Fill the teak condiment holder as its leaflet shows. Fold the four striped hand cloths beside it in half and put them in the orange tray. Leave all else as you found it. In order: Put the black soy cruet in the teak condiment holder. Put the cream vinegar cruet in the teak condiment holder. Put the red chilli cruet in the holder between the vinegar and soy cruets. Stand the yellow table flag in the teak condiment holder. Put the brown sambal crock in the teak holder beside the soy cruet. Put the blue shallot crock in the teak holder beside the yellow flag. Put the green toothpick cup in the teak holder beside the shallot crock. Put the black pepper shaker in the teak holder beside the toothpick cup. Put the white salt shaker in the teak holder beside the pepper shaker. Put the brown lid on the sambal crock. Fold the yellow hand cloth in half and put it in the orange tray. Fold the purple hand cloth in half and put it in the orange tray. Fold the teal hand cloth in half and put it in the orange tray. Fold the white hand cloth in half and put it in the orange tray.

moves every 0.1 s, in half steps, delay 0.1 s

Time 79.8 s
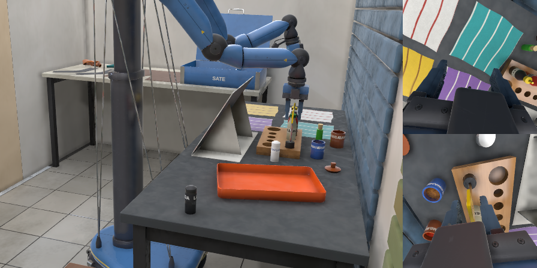C517 R596604655501600505403500523036e516537646 L621574772526597500499500400079e532544756

R500450498 L500504502500498500500
R493438487498498500500 L500506502
R485436473496494501500 L500506502500498500500
R474454449494488501500 L500508502500496500500
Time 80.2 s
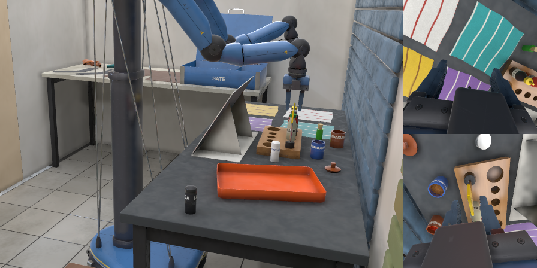C517 R595593653501600504402500522036e515538645 L621575772526597500500500400079e532544756

R463478427490482502500 L502508501500496500500
R455492414488478501500 L502508500500496500500
R454496411488476501500 L502506500
R454496411488478501500 L500508502500498500500
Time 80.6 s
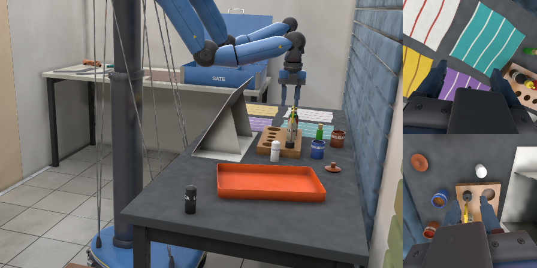C517 R587588637501600497400501507036e509542641 L622577772526597501503500400079e532544756

R456494410488478501500 L501508504500496500500
R454494411486478502500 L502508501
R454496411486478502500 L502508501500498500503
R451498414490482501500 L502508501500496500500
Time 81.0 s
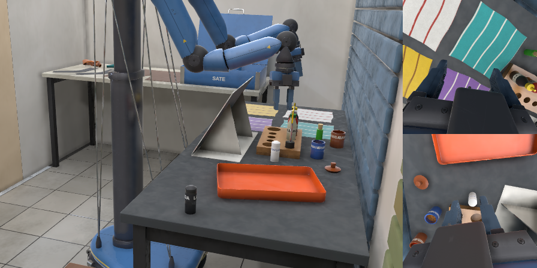C517 R577587617502599487400501490036e500547636 L622579773526597501505500400079e532544756

R446500419492486500504 L500508502
R441504422496490501500 L502506501501496498500
R439504425498494500506 L500508502
R437506425498496500500 L500508502500498500500
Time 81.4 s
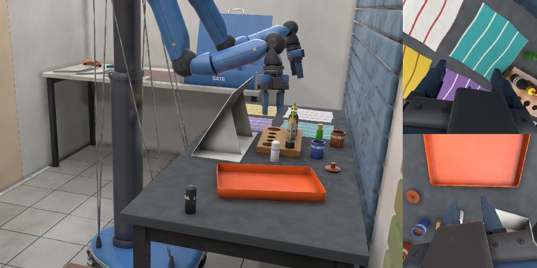C517 R565587599503599484402500480042e491551632 L623581773526596502508500400082e532544756

R435506426498496500500 L502508501500496500500
R436506428500496500500 L502508501500496500500
R436506428500496500505 L502508501
R435506426498496500500 L502508501500498500500
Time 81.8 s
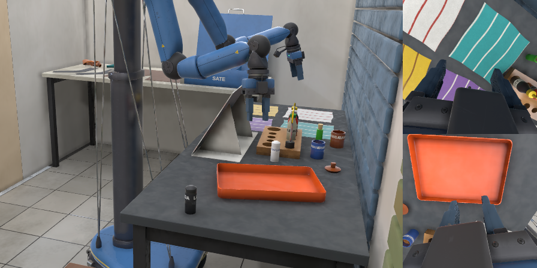C517 R551588582504599484403500477047e482553630 L623583773526597503510500401082e532544755

R438506427498496500500 L500508502500496500500
R436508428500496500500 L500508502500496500500
R435506426500494500505 L502508501500496500500
R435506426 L502508501
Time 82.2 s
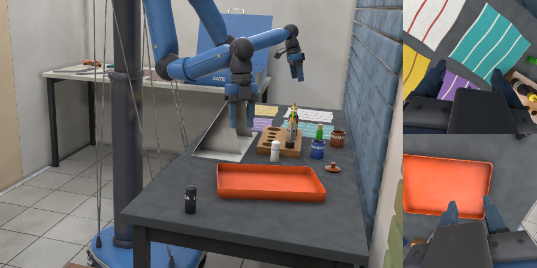C517 R536590566505599484404501473052e477554627 L624585774526597503513500401082e532544755

R437506425499496502500 L502508501500498500500
R438506427499496502500 L501508504500496500500
R436506428498496500505 L500508502500496500500
R436506428500496500500 L502508501
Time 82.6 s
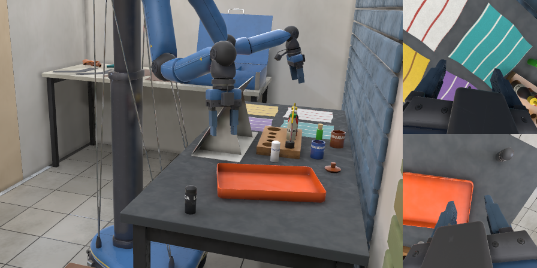C517 R522592549505599484405500470057e475553623 L624587774526597504516500401082e532544755

R435504426500496500500 L502508501500498500500
R435506426498496500500 L500508502500496500500
R438506429498496500503 L500508502500496500500
R454504448 L502506501
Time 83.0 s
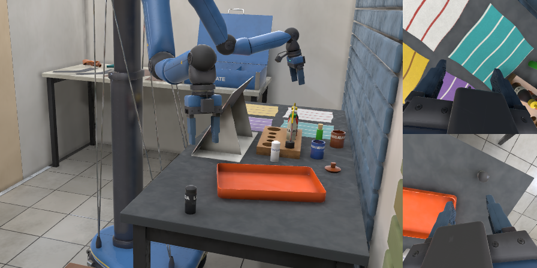C517 R508593533506599484406500467060e473551615 L625589775525597504518500402082e532544756

R473502468500498500500
R488500487
hold
hold
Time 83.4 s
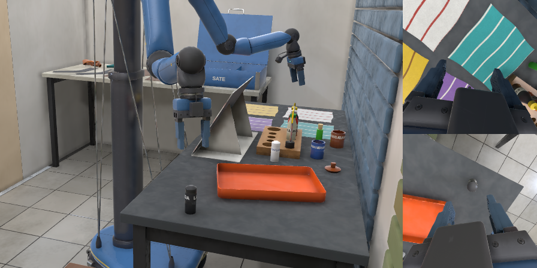C517 R502594526506599484406500465060e472550610 L625589775525597505518500402082e533543756

L498500500
R500500500
B499503495
L500500500 B496509485
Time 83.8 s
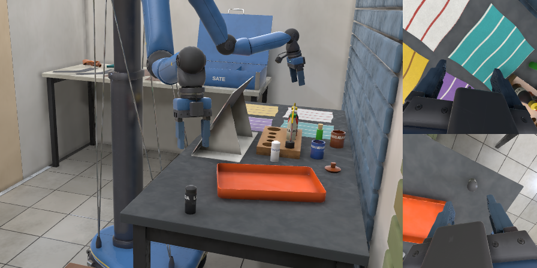C517 R502594527506599484406500466060e472550610 L625589775525597505518500402082e532544756

B493516474
B491523465
B490529457
B488534448
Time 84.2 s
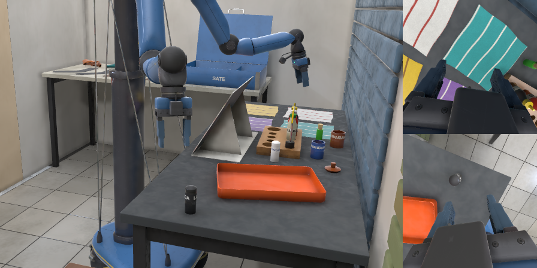C517 R486594531505599484403500474060e465550615 L630589767526597503509500400082e536544757

B486538441
B485542435
B485545430
B484547426
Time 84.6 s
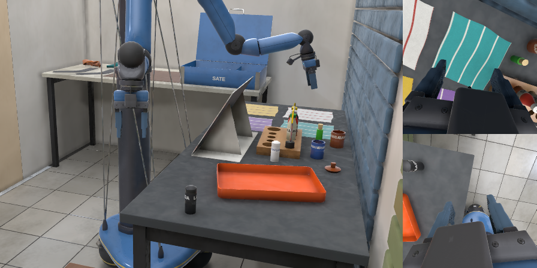C517 R453594547502599483400500493060e449550633 L639589752526597497490500400082e544544759

B483549424
B483550423
B484549424
B484547427
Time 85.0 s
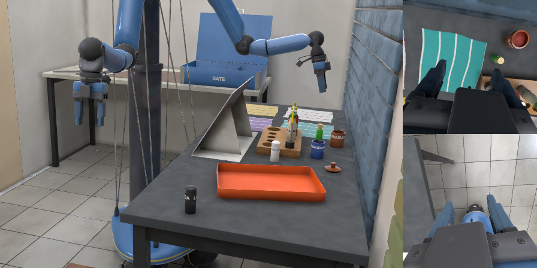C517 R416594575498599483401500516060e433550659 L645589730524597491467500406082e555544759

B485545430
B486542434
B487538440
B488533448
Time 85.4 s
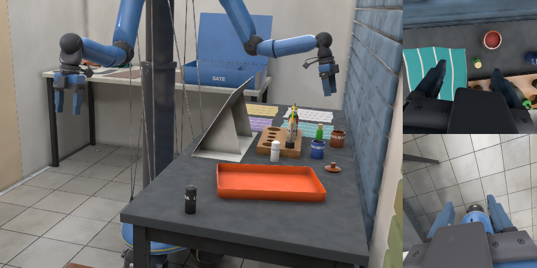C517 R390593607494599484407500537060e424550686 L647589710522597486448500415082e565544757

B489527457
B491522465
B494516474
B496509484
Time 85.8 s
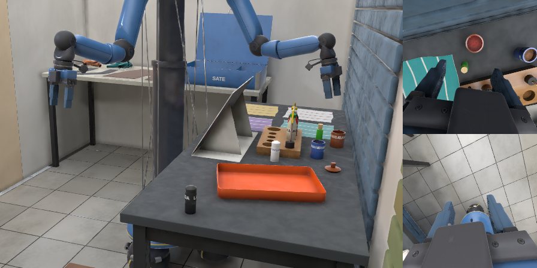C517 R378593628492598485413500548060e421550704 L646589698520597484437500422082e571544755

hold
hold
hold
hold
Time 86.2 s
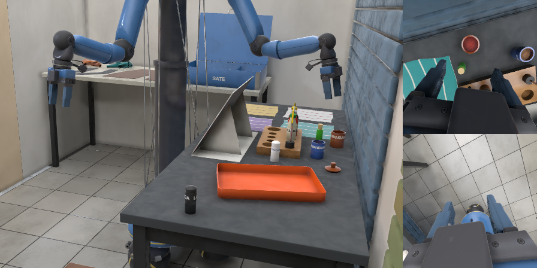C517 R376594631492599485413500550060e421550708 L646589695520597483436500423082e572544754

hold
hold
R502500501 L501502503
R500510500e500512500 L500510500e500512500
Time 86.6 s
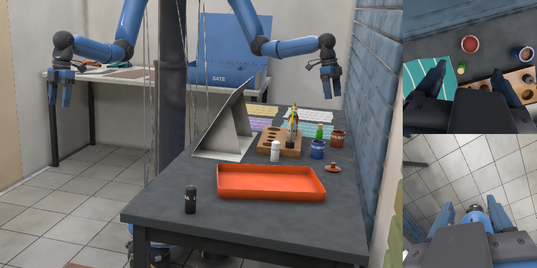C517 R376594631492599485413500550060e421550707 L646589696520597483436500423082e572544754

R498528499e500528500 L498526499e500528500
R498542499e500540500 L498540499e500538500
R500550500e501542503 L501550498e500542500
R502550501e501542503 L500550500e500542500
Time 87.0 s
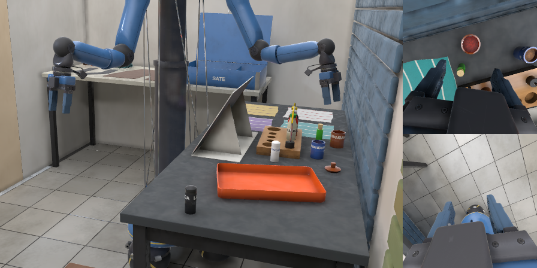C517 R376601631492599485413500550060e421555708 L645597696520597483436500423082e572549754

R502542501e500540500 L502542501e500540500
R500536500e500540500 L502536501e500540500
R498526499e499540497 L500526500e501540498
Re499524497 L497512501e500526500
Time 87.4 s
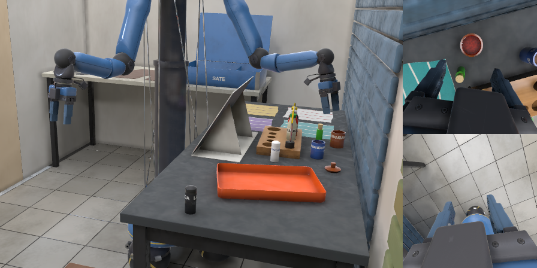C517 R377611631492599485413500550060e421564708 L646606696520597483436500423082e572558754

hold
R499500502
hold
hold
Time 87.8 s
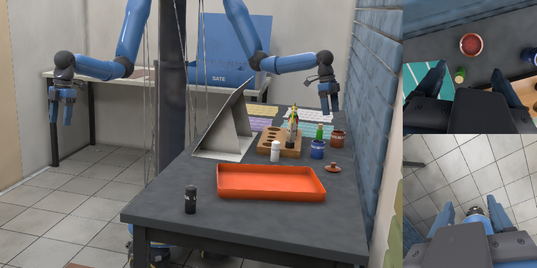C517 R376611631492599485413500550060e421567707 L645607696520597483436500423082e572561754

L506510496
L511520492500500500497
L512528488500498500500
L516536485500498500496
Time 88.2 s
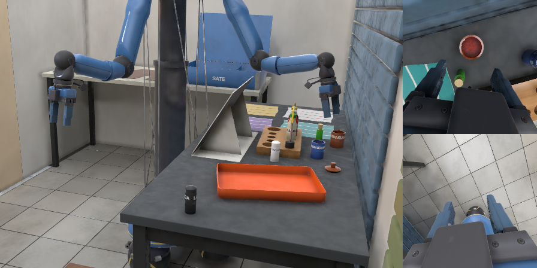C517 R376611631492599485413500550060e421567708 L647610694520597483436500423082e573560754

L518538486500498500500
L515538487500498500497
L514540489
L511542490
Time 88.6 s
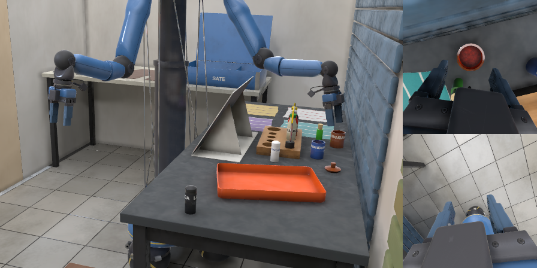C517 R376611631492599485413500550060e421567708 L651619691520597484437500422076e576557751

L511542492
L509540491
L507530494
L504518497498500499497
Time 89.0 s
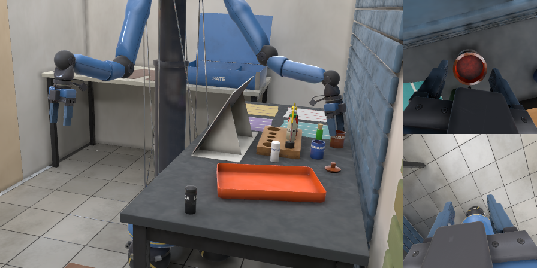C517 R376611631492599485413500550060e421567708 L653628689520597484437500422076e580554747

hold
L500500500
hold
hold
L500500500500500500494
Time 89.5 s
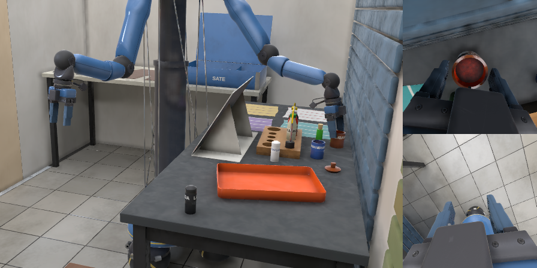C517 R376611631492599485413500550060e421567708 L653629689520597483437500422073e581553747

hold
L499500502500500500494
hold
L500500500500500500494
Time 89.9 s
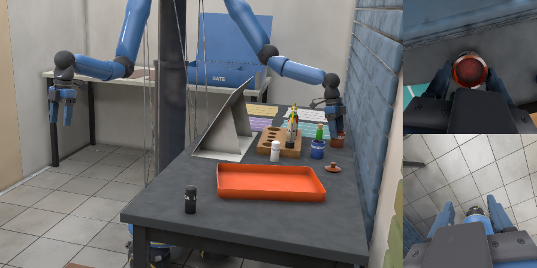C517 R376611631492599485413500550060e421567708 L653629689520597483437500422061e581553747

hold
L500498500500500500494
hold
hold
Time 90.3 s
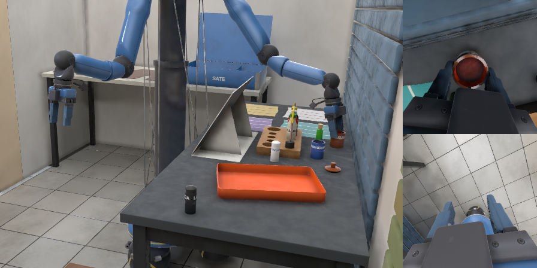C517 R376611631492599485413500550060e421567708 L653630689520597483437500422057e581553747

hold
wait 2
L501498498
hold
hold
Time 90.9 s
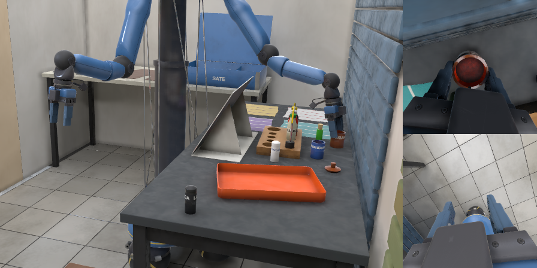C517 R376611631492599485413500550060e421567708 L653630689520597484437500422057e581553747

hold
L498480504
L497458505
L497438507500502500500
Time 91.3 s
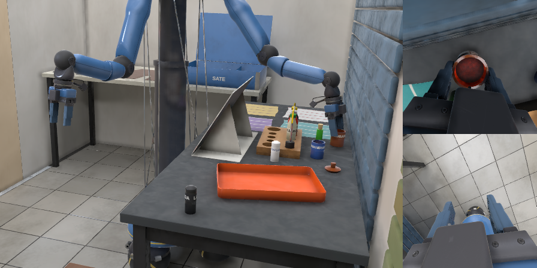C517 R377611631492599485413500550060e421567708 L653627689520597484437500422057e580553747

L495424511500504500500
L493422514500504500500
L492428521500504500500
L492442531500508500500
